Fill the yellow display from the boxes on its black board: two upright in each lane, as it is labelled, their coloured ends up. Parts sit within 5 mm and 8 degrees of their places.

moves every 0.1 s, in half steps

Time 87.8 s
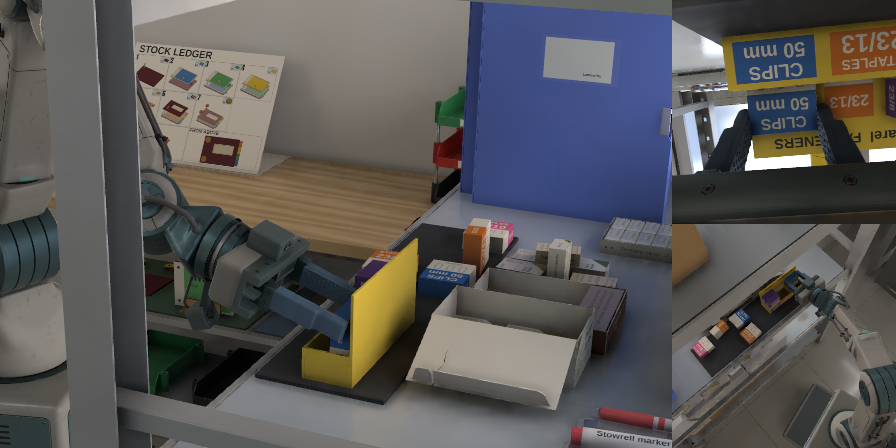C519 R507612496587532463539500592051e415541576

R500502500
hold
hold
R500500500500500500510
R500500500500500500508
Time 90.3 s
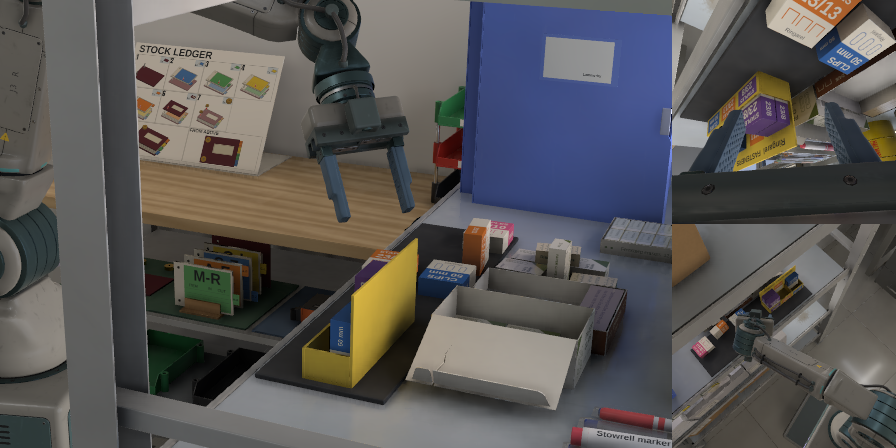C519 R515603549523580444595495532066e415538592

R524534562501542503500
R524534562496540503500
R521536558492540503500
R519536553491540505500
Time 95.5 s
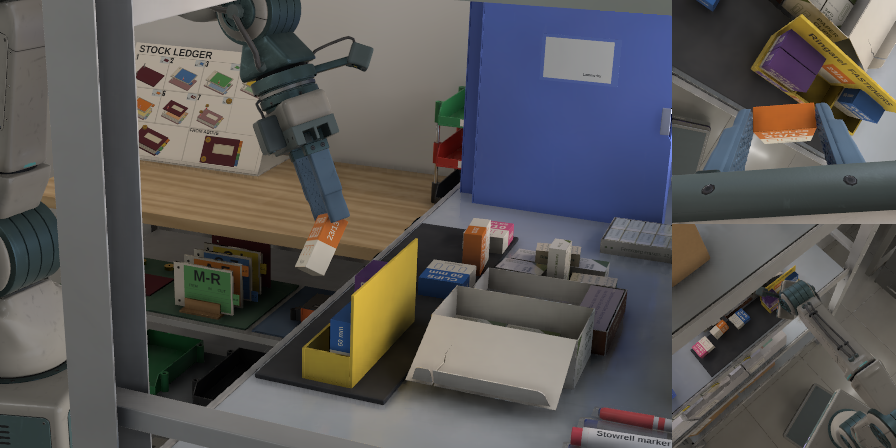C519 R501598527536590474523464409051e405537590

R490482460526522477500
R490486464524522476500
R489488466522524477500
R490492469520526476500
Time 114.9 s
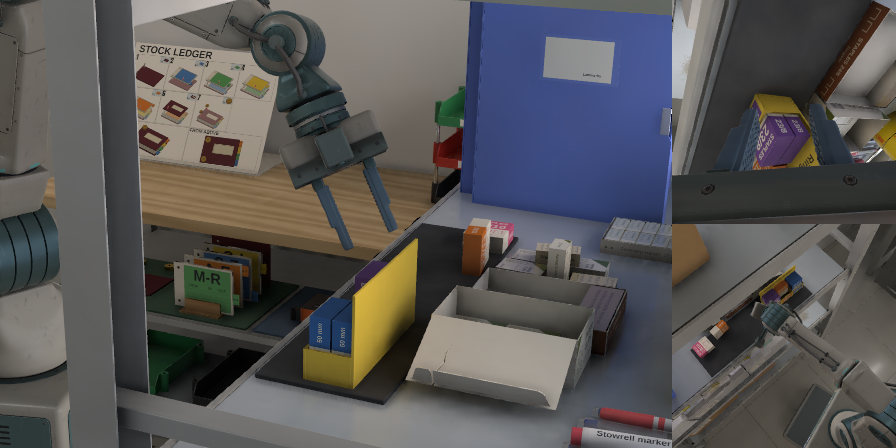C519 R513608541540587470592462514036e407537589

R537514535538512504500
R542514537540510505500
R543514536540510505500
R542514533540508505500
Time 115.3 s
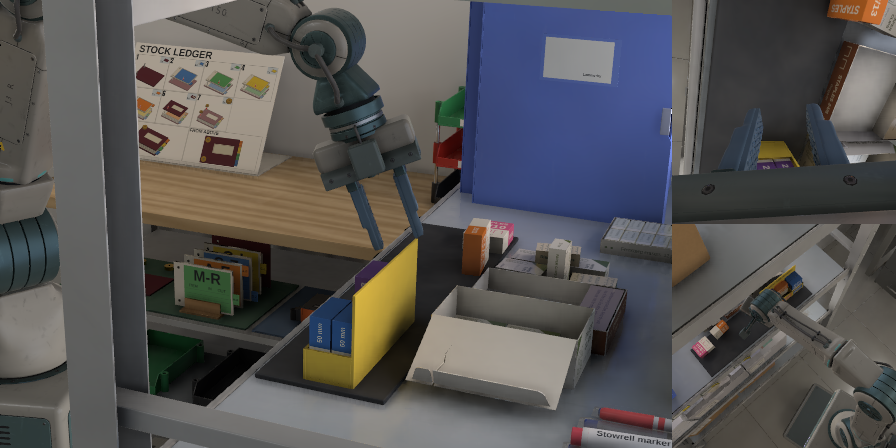C519 R521611548535593492593464496036e416540580

R542512528540508505500
R543508527540506505500
R544506523541506506500
R543504520540506508500
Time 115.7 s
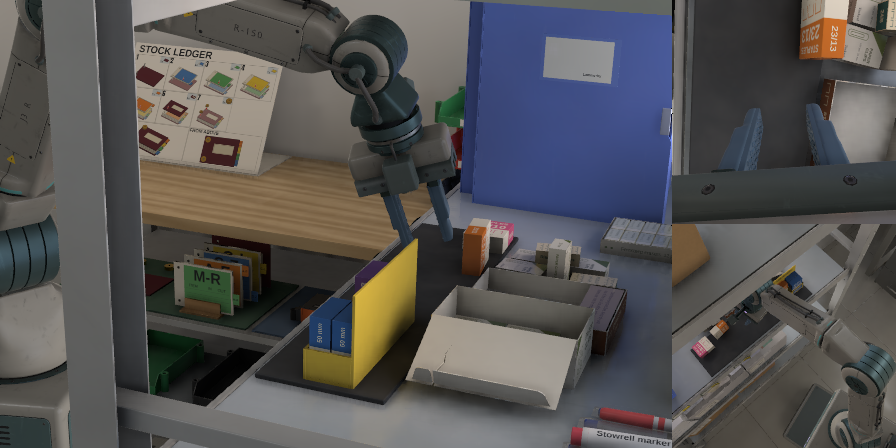C519 R529613553532594514594470484036e426546569

R543500518539506512500
R541496517538504513500
R537490515537502515500
R531488510536502517500
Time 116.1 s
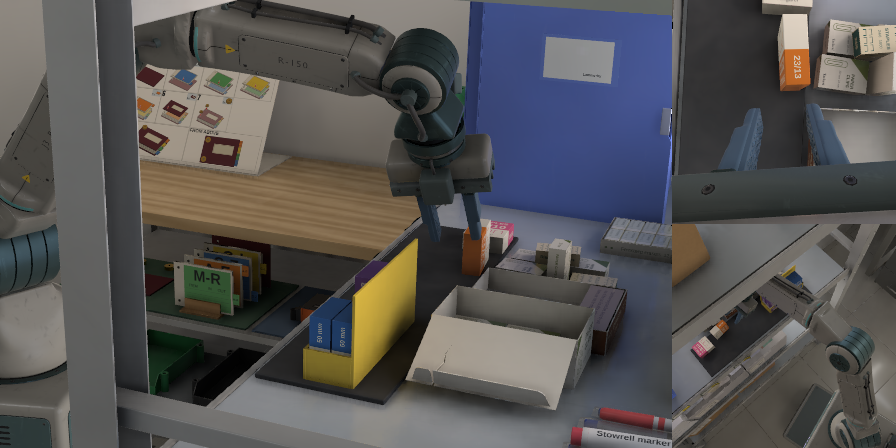C519 R538612556523588541595487473036e438556559

R525488507534502518500
R517492506526502515500
R510496502516500508500
hold
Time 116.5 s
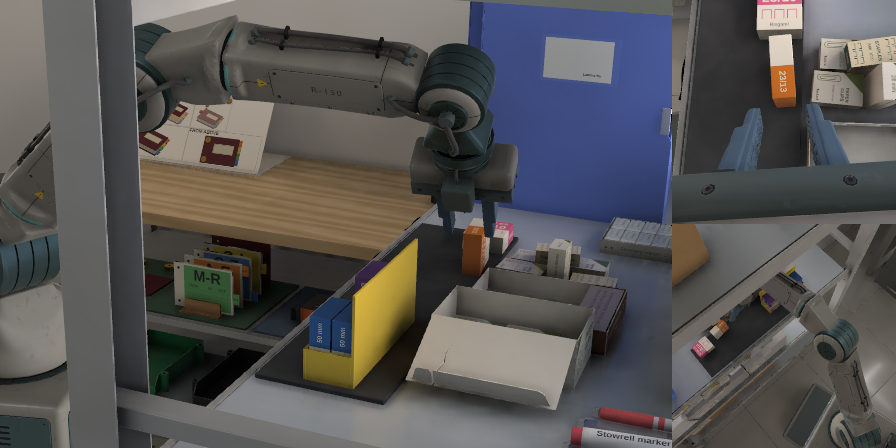C519 R541611557517582554596500471036e447565553

R500500500502500501500
hold
hold
hold
R504512511
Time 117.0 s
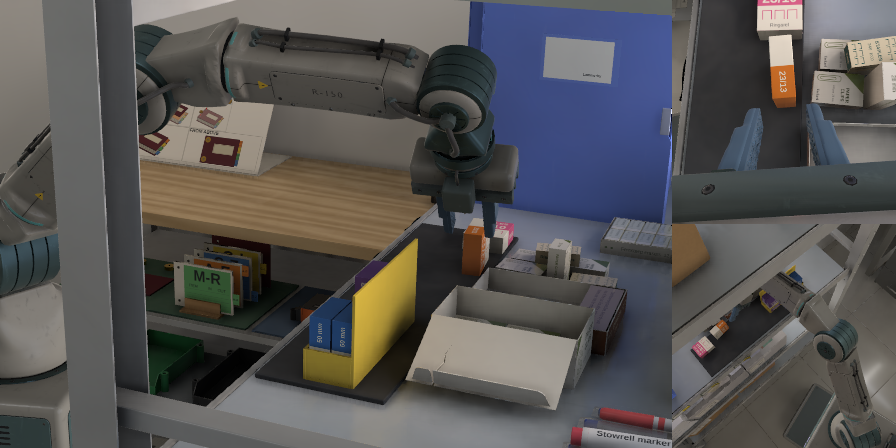C519 R541611557516582555596500471036e448566553

R507526519
R509532524
R507526519500502500500
R503518512e498500495
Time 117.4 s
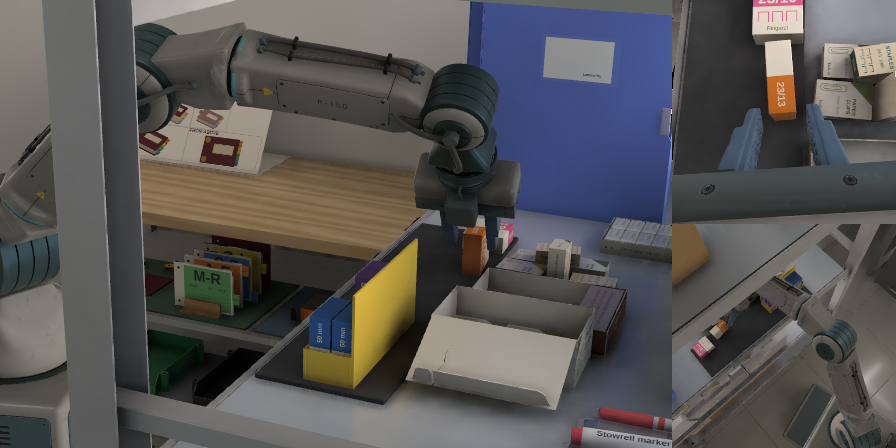C519 R543616561516582554596500471036e448566554

R501510507
hold
hold
R500500500500500500494
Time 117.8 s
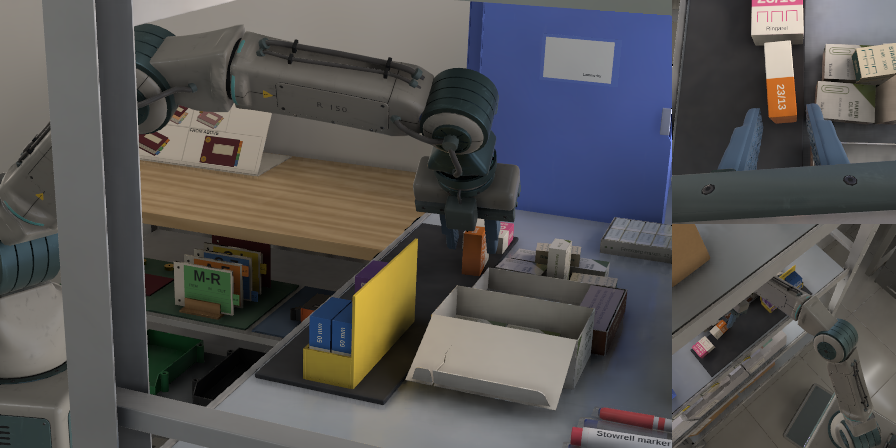C519 R543618562517582554596500470036e447566553

hold
hold
R500500500500500500494
hold
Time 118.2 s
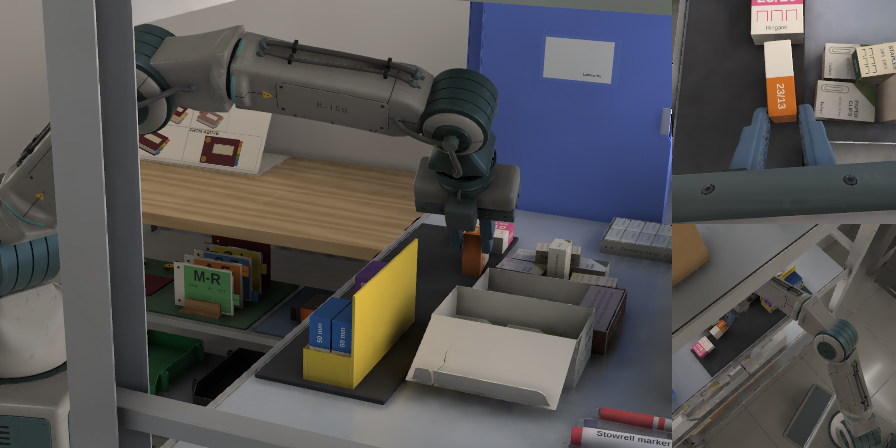C519 R543618562517582554596500470024e447566553

R500500500500500500494
hold
hold
R500498500
R500486500500500500496
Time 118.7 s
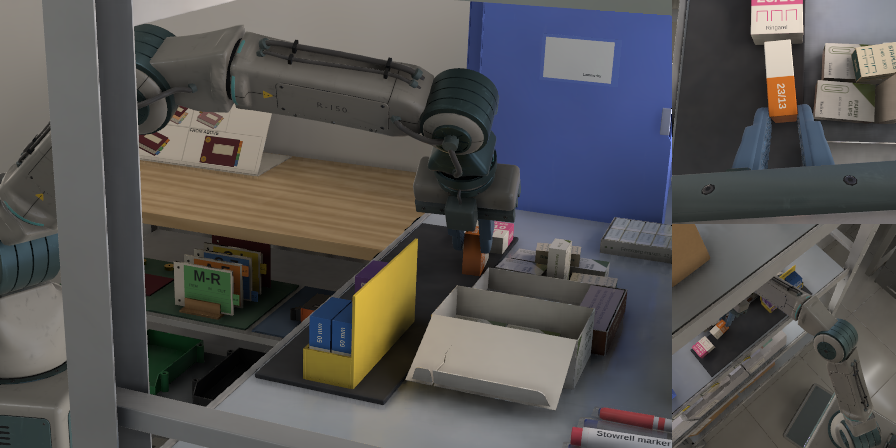C519 R543618562517582554596500470022e448566553

R496472503499498502504
R478460505499494513500
R457458506497490525500
R437462508495488535500
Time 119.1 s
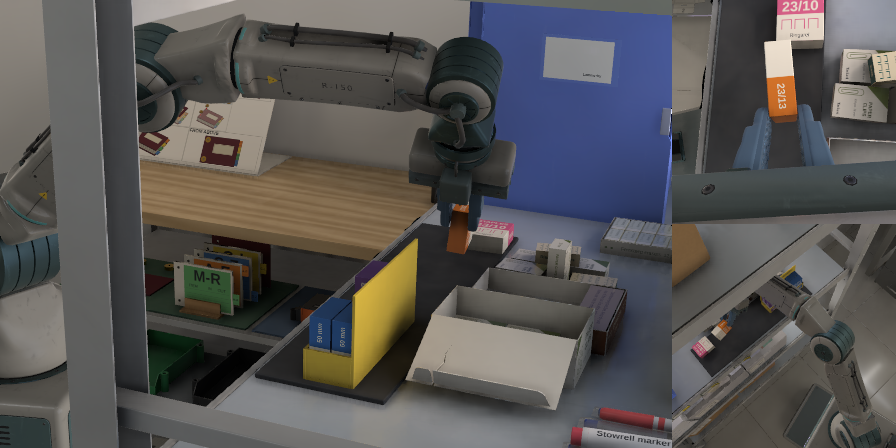C519 R537610563505584554596511475022e449566555

R425470509493486539500
R417480508491486538500
R416490505488484536500
R418500497482484534500
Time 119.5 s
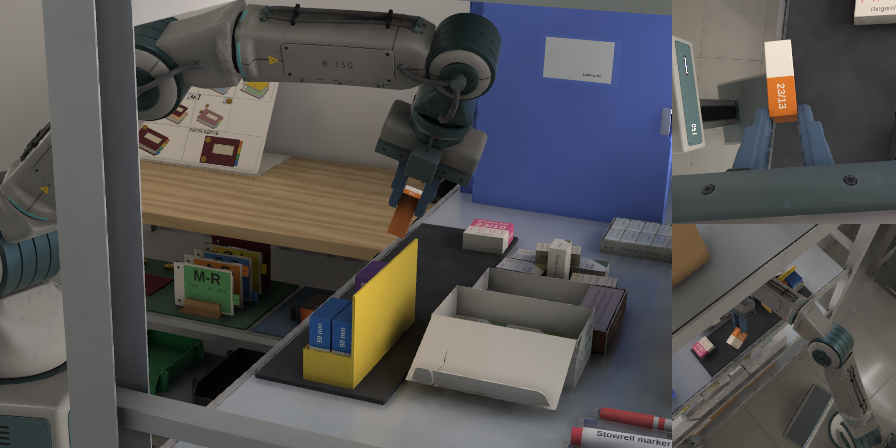C519 R521606564478586547593534482022e449563559

R423508490477484531500
R435516478472486527500
R445520466467488522500
R457518456463488518500
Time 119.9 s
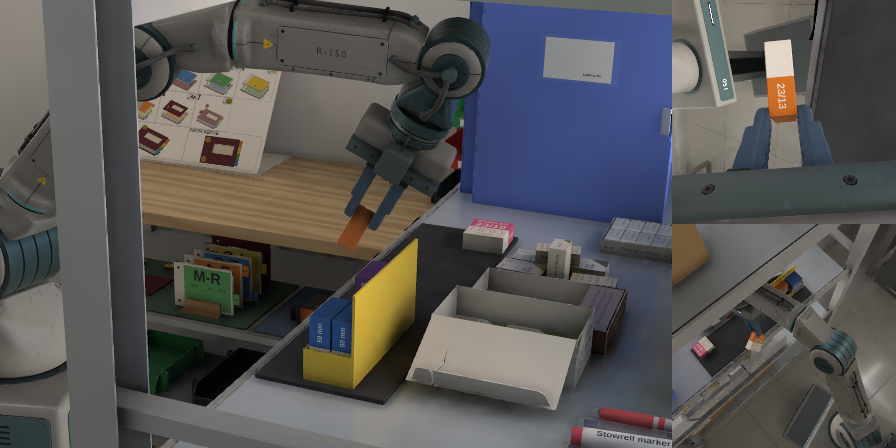C519 R510609560460587529588545483022e446559564

R462512449461488513500
R468504445462488511500e490488513
R472498441462488511500e491490509
R475492440462490511500
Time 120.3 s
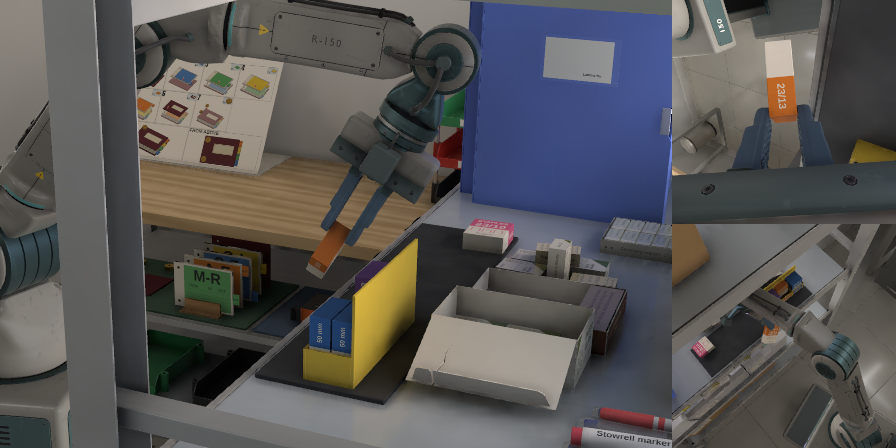C519 R502610548450587498585548477022e444556567

R479486442460490510500
R483478441459492507500
R488474441458492505500
R493472444459492503500
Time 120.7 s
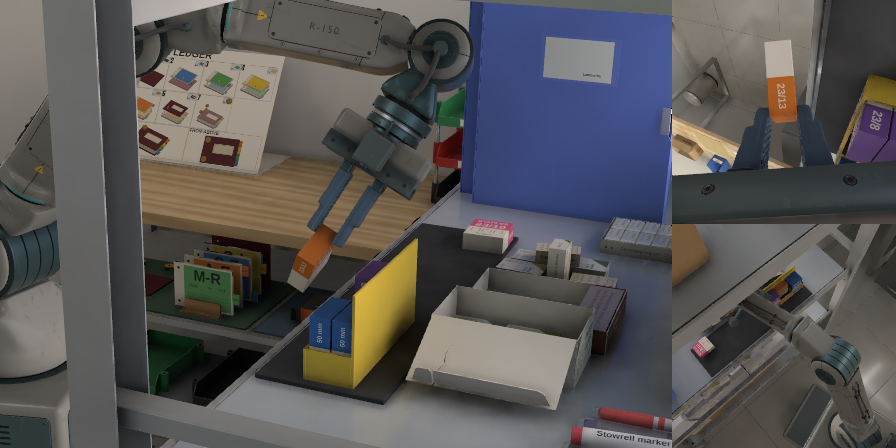C519 R499606536447580471584544469022e443554570

R496472447460494501500
R498476453460494495500
R500482453460494490500
R499486460460492486500
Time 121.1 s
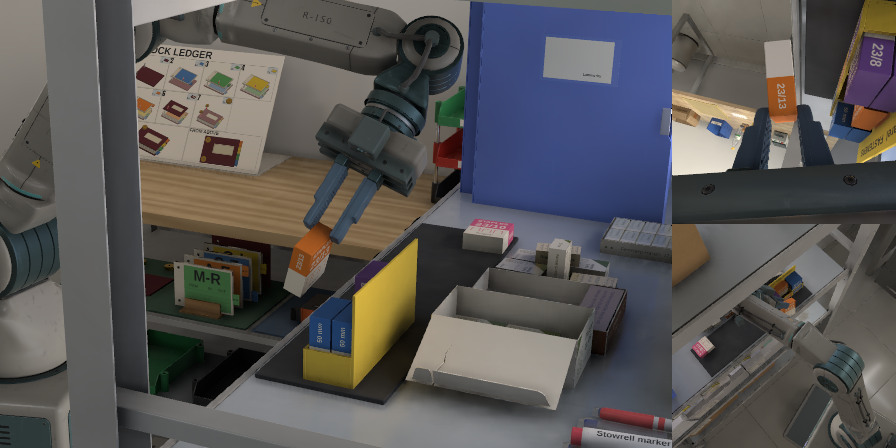C519 R498601526451570448587531461022e441551574

R502492463461492484500
R504496469463494485500
R502498472463494485500
R503498479465494486500
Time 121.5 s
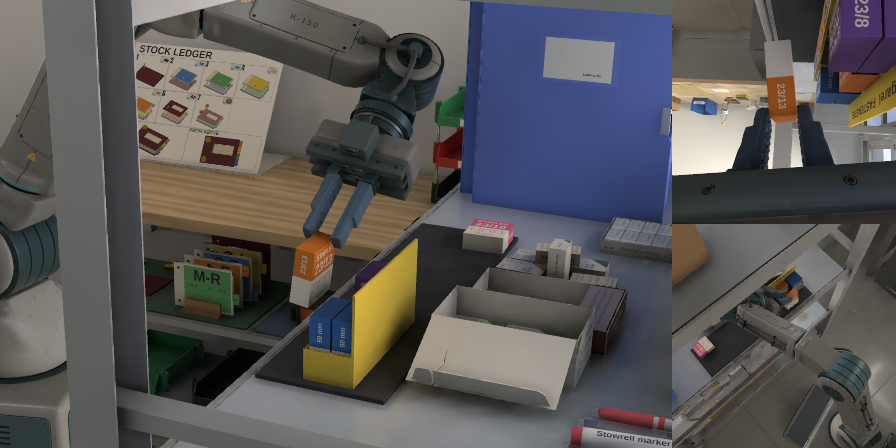C519 R499601520462558428591511460022e436548578

R501498487467494485500
R501498494478496490500
R500500496489498495500
hold
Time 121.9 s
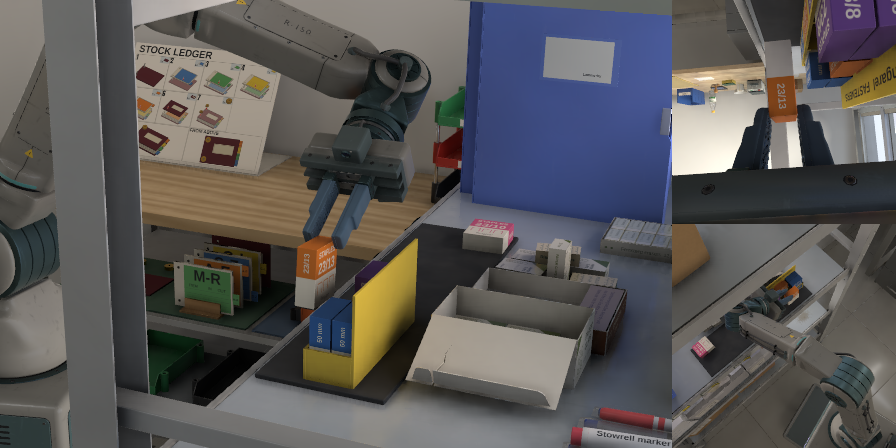C519 R499600518467550420592500462022e434546580

hold
R499498502499500502500
hold
R500500500
R505500498500500500506
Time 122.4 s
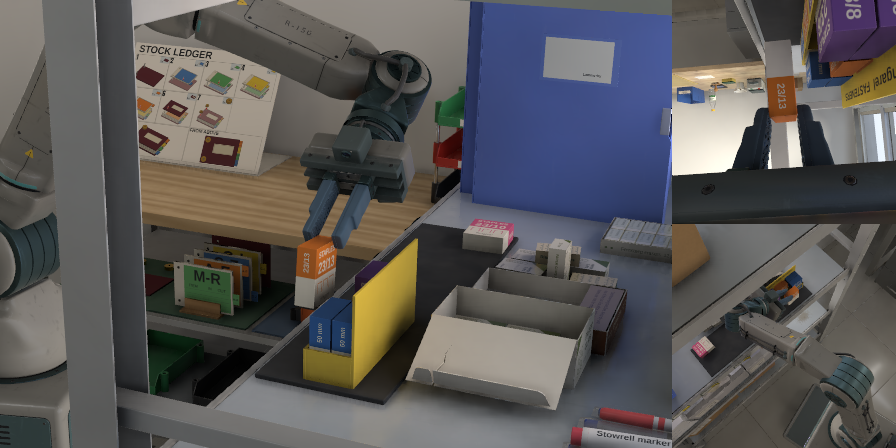C519 R499600518467550420592501462022e434547580

R533502487e526518481
R557504478
R554508474
R530508483498500499500
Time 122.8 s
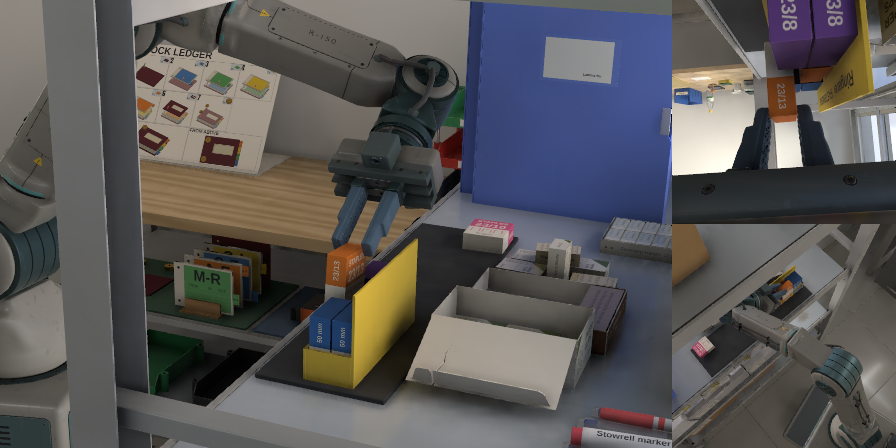C519 R507601515466550420592501462022e442551577

R507508494
R503512499
R505510504
R505504509
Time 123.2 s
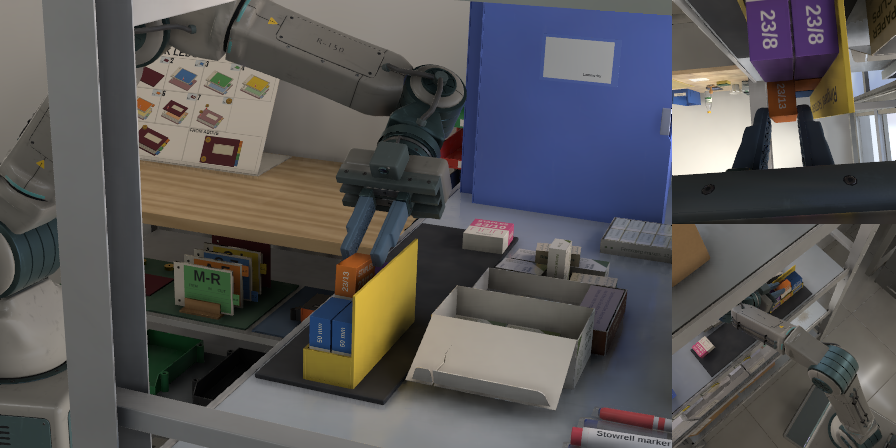C519 R509603514467549420592500462022e443553576

R503504508
R501508503
R497516496505500498500
R496518494511500494500
